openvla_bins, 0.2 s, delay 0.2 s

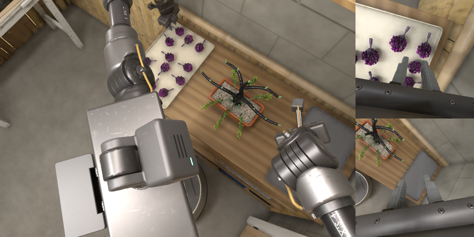R 336 31 697, 41 -15 90, 84 -32 -44, 36. L -28 -475 1296, 15 15 98, 57 -82 4, 27. Base. Camera 1983, -4 -28 -96

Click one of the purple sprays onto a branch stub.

128 128 128 128 128 128 83 128 123 146 133 130 121 62 128 128 128
